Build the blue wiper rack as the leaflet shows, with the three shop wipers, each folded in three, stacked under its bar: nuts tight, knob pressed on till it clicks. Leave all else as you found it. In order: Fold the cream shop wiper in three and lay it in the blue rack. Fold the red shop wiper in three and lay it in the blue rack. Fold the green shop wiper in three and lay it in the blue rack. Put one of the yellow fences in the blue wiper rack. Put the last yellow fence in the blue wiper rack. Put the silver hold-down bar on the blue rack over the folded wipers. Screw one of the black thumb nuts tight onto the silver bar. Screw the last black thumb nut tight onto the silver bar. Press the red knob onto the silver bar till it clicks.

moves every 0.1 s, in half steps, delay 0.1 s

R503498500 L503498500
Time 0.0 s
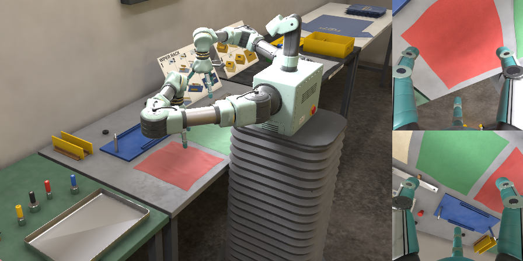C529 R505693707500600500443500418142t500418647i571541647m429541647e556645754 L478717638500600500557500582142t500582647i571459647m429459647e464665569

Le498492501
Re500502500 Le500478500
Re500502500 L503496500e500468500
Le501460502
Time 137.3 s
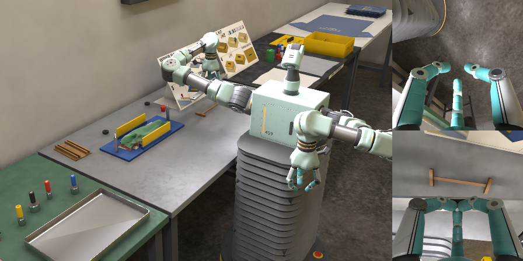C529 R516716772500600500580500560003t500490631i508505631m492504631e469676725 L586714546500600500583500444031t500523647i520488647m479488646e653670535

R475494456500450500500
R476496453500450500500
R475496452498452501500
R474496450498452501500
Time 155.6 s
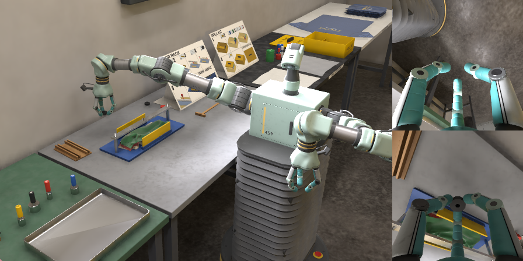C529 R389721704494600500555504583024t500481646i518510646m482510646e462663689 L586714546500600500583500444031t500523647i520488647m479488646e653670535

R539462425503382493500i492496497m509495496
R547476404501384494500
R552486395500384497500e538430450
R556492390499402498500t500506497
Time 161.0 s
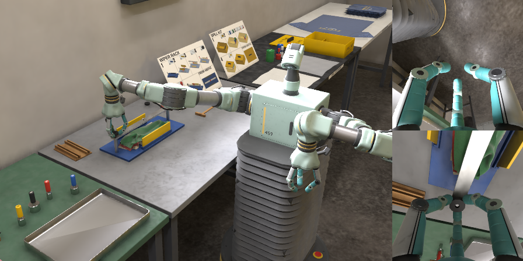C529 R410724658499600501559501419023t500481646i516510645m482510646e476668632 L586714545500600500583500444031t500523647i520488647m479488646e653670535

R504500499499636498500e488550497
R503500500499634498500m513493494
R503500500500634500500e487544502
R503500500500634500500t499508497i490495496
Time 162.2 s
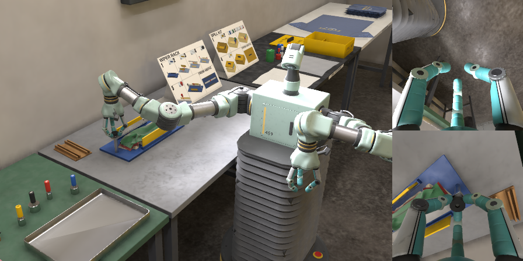C529 R410724657500600500402500521024t500480646i518510645m482511646e470691634 L586714545500600500583500444031t500523647i520488647m479488646e653670535

Rt500497500i502502500m497502500
Rt500497500i503502500m497502500
Rt500493500i505503500m495503500
Ri504503501m497502501
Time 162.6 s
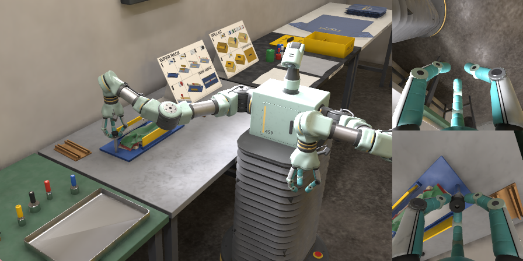C529 R410724657501600500403500523031t500477646i520512645m479513646e470690634 L586714545500600500583500444031t500523647i520488647m479488646e653669535

R504494502500498500500i503502501
R504496502500462500500i502501501m499500501e507480493
R504496502500416500500m499500500
R503496500498378501500
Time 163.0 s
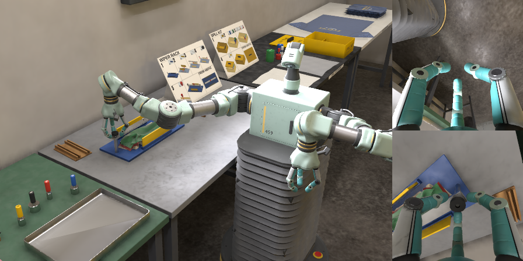C529 R410724658501600500401501510039t500472646i524514646m476514647e471689633 L586714546500600500583500444031t500523647i520488647m479488646e654669535

R503494500498366501500
R502494503500366500500
R502494503501368502500
R501496502501366502500
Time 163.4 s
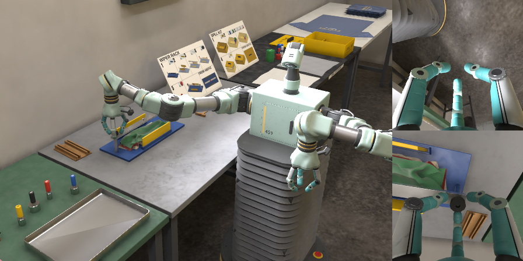C529 R410724658501600500425500433040t500472646i524514646m475514647e473680632 L586714545500600500583500444031t500523647i520488647m479488646e654669535

R501496502500364500500
R501496502500364500500
R501496502500364500500
R501496502501364502500
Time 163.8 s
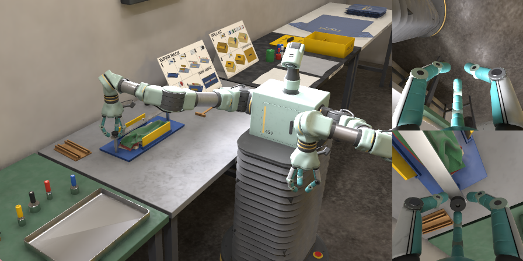C529 R410724658500600500502500400040t500472646i524514646m475514647e475671632 L586714545500600500583500444031t500523647i520488647m479488646e653669535

R503496500501362502500
R503496500500362500500
R503496500500364500500e506450525
R502496503500364500500
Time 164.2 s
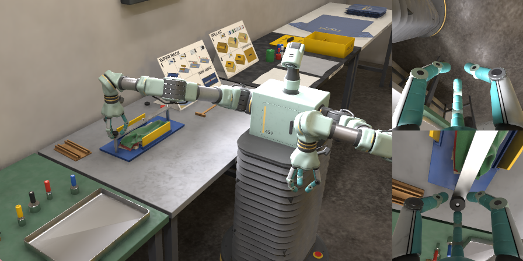C529 R410724658500600500578500437040t500472646i524514646m475514647e476662635 L586714545500600500583500444031t500523647i520488647m479488646e653669535

R503496500500364500500
R503496500500362500500
R501496502500362500500
R501498502500364500500
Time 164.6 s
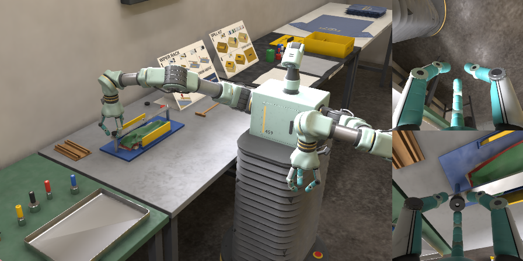C529 R410723658500600500598500519040t500472646i524514646m475514647e477653641 L586714546500600500583500444031t500523647i520488647m479488646e653669535

R501498502498364501500t500500501i499499500m502499500
R503496500498364501500t500504501i496498500m504497500e498466548
R503496500500364500500
R503496500501398502500t500505500i496498500m504497500
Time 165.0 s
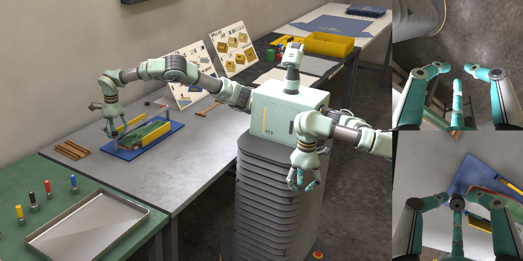C529 R410724658500600500549500587036t500474647i522513647m477513647e477646649 L586714545500600500583500444031t500523647i520488647m479488646e653669535

R501496502501444502500t500502500i499500500m501500500
Rt500508497i491495496m510495496
R503498500500498500500t500501500i499500500m501500500
R503498500500536500500t500508497i491494496m510494496
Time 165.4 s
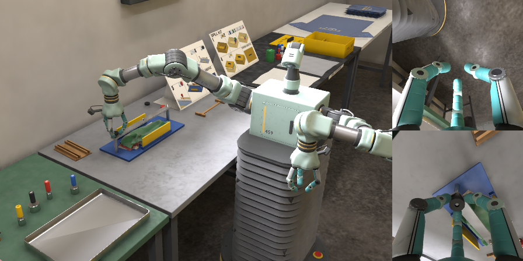C529 R410723658500600500515500599026t500479646i518510645m482510646e477643654 L586714545500600500583500444031t500523647i520488647m479488646e653669535

R504498502500586500500t500513494i485491492m516490491
R503498500500624500500t500515493i482490490m518489490
R503496500498638501500t500513494i484492492m515490492
R503496500498640501500i485493493m513490493
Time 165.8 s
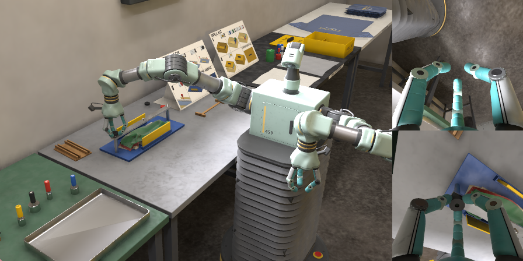C529 R410724658500600501564499577023t500480646i517509645m484510645e477646649 L586714546500600500583500444031t500523647i520488647m479488646e653669535

R503496500498640501500t500511495e497542458
R501496502500640500500i486494493
R501496502500640500500m512490493
R501496502500642500500i487494494
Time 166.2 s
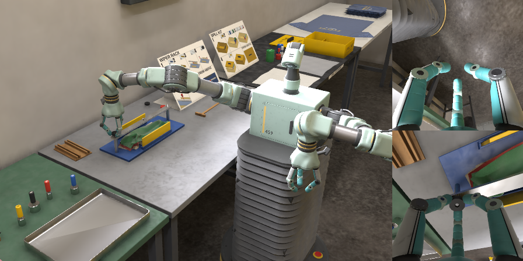C529 R410724658500600500600500499023t500480646i517510645m483510646e477653641 L586714546500600500583500444031t500523647i520488647m479488646e653669535

R501496502500642500500t500510496
R501496502500640500500e492550476
R501498502500640500500m511491494
R501498502500640500500t500509496i488494494
